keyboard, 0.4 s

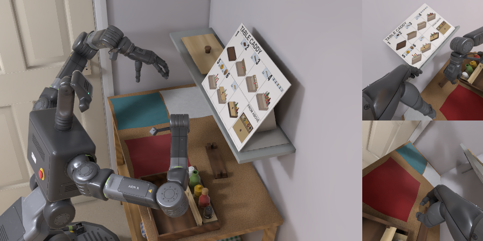R 20 1320 1435, 18 98 3, -17 0 99, 8, tips 15 30 124, 16 62 126, 7 45 64, -10 42 56, -22 42 51. L -93 1074 1543, 26 97 -3, -96 26 10, 96, tips 15 12 123, 21 -106 124, 4 -106 125, -13 -107 122, -28 -104 102. Base. Camera 1468, 1 64 77, 100 -2 0

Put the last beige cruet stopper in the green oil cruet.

R> d28 r15 s58 q1 x8
